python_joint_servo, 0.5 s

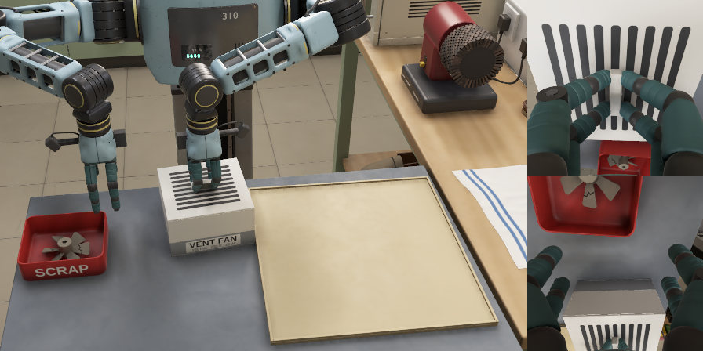R joints 112 60 -108 112 -79 87 46, 441 -243 132, 0 0 -100, -100 -8 0, 100, tips 18 -58 131, 19 58 132, -19 58 131, -19 -58 131. L joints 113 5 -111 87 -64 73 81, 427 -50 113, -2 -2 -100, 99 11 -2, 4, tips 18 11 130, 19 -10 130, -19 -10 131, -19 11 130. Torso joints 683. Base. Camera 1542 -83 977, -79 11 -61, 13 99 0
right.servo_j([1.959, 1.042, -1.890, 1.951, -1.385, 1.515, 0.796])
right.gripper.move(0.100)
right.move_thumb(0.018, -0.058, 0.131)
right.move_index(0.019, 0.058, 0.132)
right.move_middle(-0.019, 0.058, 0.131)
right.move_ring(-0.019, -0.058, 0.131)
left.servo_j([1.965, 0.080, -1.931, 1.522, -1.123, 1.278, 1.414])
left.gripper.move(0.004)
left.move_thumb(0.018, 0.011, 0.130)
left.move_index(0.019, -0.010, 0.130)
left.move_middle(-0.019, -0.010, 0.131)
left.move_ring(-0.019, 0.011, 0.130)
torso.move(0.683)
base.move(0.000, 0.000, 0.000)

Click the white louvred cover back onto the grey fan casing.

right.servo_j([1.956, 1.039, -1.891, 1.946, -1.384, 1.514, 0.793])
right.gripper.move(0.101)
right.move_index(0.019, 0.059, 0.131)
right.move_middle(-0.019, 0.057, 0.131)
left.servo_j([1.933, -0.110, -1.940, 1.261, -1.067, 1.308, 1.665])
left.gripper.move(0.000)
left.move_thumb(0.018, -0.026, 0.101)
left.move_index(0.019, 0.038, 0.078)
left.move_middle(-0.019, 0.039, 0.076)
left.move_ring(-0.019, -0.038, 0.079)
